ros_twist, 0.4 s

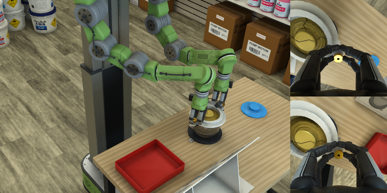R 537 50 980, 0 0 -100, 43 -90 0, 0, tips 18 -9 142, 18 3 140, -18 18 146, -18 -18 146. L 507 231 980, 0 0 -100, -43 90 0, 0, tips 18 9 142, 18 -4 140, -18 -19 146, -18 18 146. Base. Camera 1319 -942 2049, -60 52 -60, 64 77 2

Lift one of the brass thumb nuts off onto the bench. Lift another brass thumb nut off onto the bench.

right_twist: {linear: {x: -0.036, y: -0.027, z: 0.031}, angular: {x: 0.01, y: 0.00, z: -0.03}}
right_gripper: {position: 0.001}
right_thumb: {thumb_x: 0.000, thumb_y: -0.030, thumb_z: 0.013}
right_index: {index_x: 0.000, index_y: 0.043, index_z: 0.022}
right_middle: {middle_x: 0.000, middle_y: 0.040, middle_z: 0.022}
right_ring: {ring_x: 0.000, ring_y: -0.041, ring_z: 0.020}
left_twist: {linear: {x: -0.028, y: 0.026, z: 0.029}, angular: {x: 0.00, y: 0.00, z: 0.22}}
left_gripper: {position: 0.003}
left_thumb: {thumb_x: 0.000, thumb_y: 0.032, thumb_z: 0.013}
left_index: {index_x: 0.000, index_y: -0.043, index_z: 0.022}
left_middle: {middle_x: 0.000, middle_y: -0.042, middle_z: 0.020}
left_ring: {ring_x: 0.000, ring_y: 0.040, ring_z: 0.021}
cmd_vel: {linear: {x: 0.000, y: 0.000}, angular: {z: 0.000}}
